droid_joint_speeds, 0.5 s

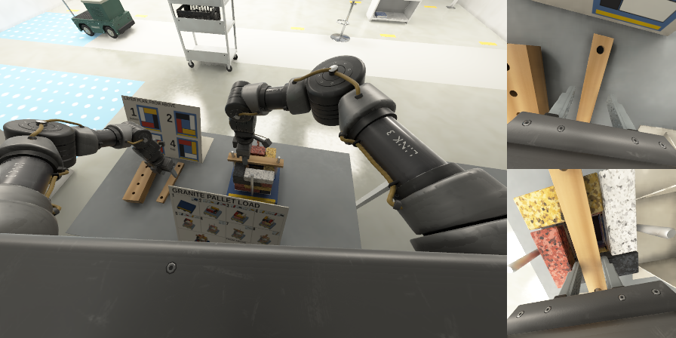R joints 89 -13 -116 65 -66 10 87, 527 50 212, 0 0 -100, -99 11 0, 35. L joints 71 43 -115 66 -50 1 -74, 522 445 57, 0 0 -100, -20 -98 0, 58. Torso joints 917. Base. Camera 118 3 798, 52 2 -86, 4 -100 0

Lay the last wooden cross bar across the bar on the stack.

[0.00, 0.00, 0.00, 0.00, 0.00, 0.00, 0.00, 1.00, -0.16, -0.16, -0.02, -0.32, 0.10, 0.09, -0.06, 0.47, 0.000, 0.000, 0.000, 0.000]
